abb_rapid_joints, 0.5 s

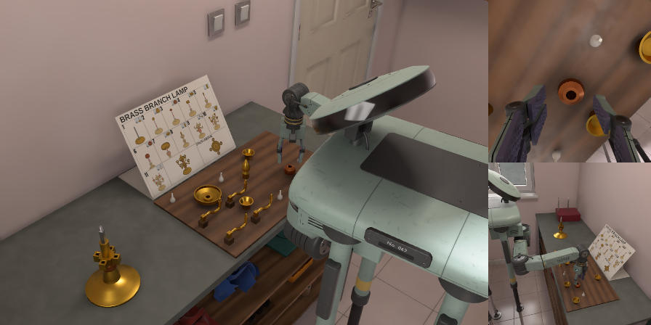R joints 105 98 -81 100 -80 98 -123, 524 -410 900, 0 0 -100, -87 -49 0, 58. Torso joints 614. Base. Camera -133 840 1903, 45 -67 -59, -82 -57 2
MoveAbsJ [104.5,98.4,-80.5,99.5,-80.0,97.8,-122.8], vmax, fine, tool0;
g_MoveTo 58.4;
Set_torso [614.4];
Set_base [0.0,0.0,0.0];

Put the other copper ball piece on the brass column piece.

MoveAbsJ [105.3,96.3,-82.7,101.6,-82.2,95.7,-122.1], vmax, fine, tool0;
Set_base [0.1,-0.1,0.0];
